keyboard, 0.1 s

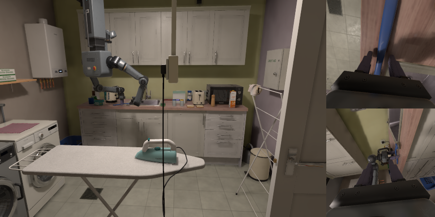R -388 446 2415, -37 0 93, 0 100 0, 45. L -591 564 2675, 0 100 0, 7 0 100, 47. Base. Camera 1497, 0 23 97, 100 0 0

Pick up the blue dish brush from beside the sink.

L> f1 x3
